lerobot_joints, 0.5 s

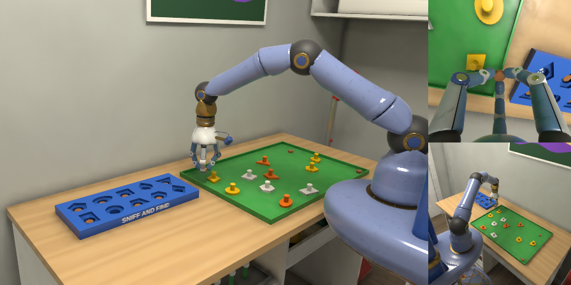R joints -28 52 -9 70 8 59 -56, 598 223 72, 0 -1 -100, 29 96 -1, 18, tips 0 -17 146, 15 8 146, -14 9 146. Torso joints 471. Base. Camera -253 998 553, 68 -66 -32, -68 -73 5
{"j1.pos": -27.9, "j2.pos": 52.5, "j3.pos": -9.3, "j4.pos": 69.5, "j5.pos": 8.2, "j6.pos": 58.8, "j7.pos": -55.5, "grip.pos": 13, "thumb_x.pos": 0.0, "thumb_y.pos": -17.4, "thumb_z.pos": 145.6, "index_x.pos": 14.5, "index_y.pos": 8.3, "index_z.pos": 145.6, "middle_x.pos": -14.4, "middle_y.pos": 8.6, "middle_z.pos": 145.7, "t1.pos": 471.0, "forward.pos": 0.0, "left.pos": 0.0, "turn_left.pos": 0.0}

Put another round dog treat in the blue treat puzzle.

{"j1.pos": -34.8, "j2.pos": 61.2, "j3.pos": -8.2, "j4.pos": 53.7, "j5.pos": 7.7, "j6.pos": 65.4, "j7.pos": -45.9, "grip.pos": 2, "thumb_x.pos": 0.0, "thumb_y.pos": -14.5, "thumb_z.pos": 145.3, "index_x.pos": 10.8, "index_y.pos": 5.8, "index_z.pos": 144.2, "middle_x.pos": -10.8, "middle_y.pos": 6.6, "middle_z.pos": 144.2, "t1.pos": 471.0, "forward.pos": 0.0, "left.pos": -0.2, "turn_left.pos": 0.0}
